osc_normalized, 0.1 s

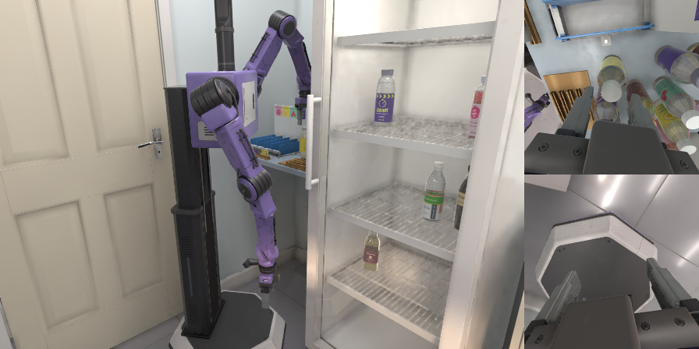R 199 -90 469, 0 0 -100, 0 -100 0, 94. L 304 492 1078, 0 0 -100, 85 53 0, 50. Base. Camera 395 -1203 1341, -18 94 -30, 98 18 -2

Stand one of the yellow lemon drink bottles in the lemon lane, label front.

[0.000, 0.000, 0.000, 0.000, 0.000, 0.000, -1.00, -0.001, 0.001, -0.039, 0.000, 0.000, 0.000, -0.06, 0.000, 0.000, 0.000]
